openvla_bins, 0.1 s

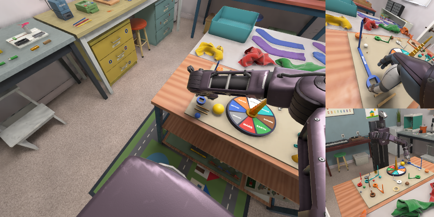R 197 -70 581, -6 24 97, 98 -17 10, 56, tips 13 5 105, 20 74 105, 5 74 105, -9 34 56, -17 33 50. Base. Camera 522, 0 -53 -85

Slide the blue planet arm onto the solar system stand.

127 133 135 128 128 128 177 128 128 128 128 128 128 128 128 128 128 128 128 128 128 128 128 128 128
